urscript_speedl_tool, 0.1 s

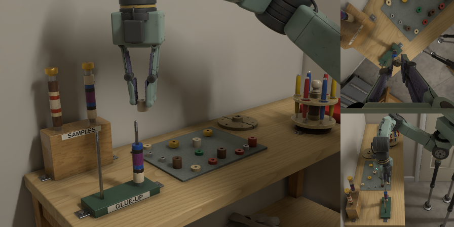R -55 180 683, 0 100 0, 99 0 -14, 18. Camera 374, -1 30 95, 100 2 0

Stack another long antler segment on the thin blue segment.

speedl(in_tool([-0.031, -0.023, 0.036, 0.00, 0.00, 0.00]), a=5)
rq_move(254)
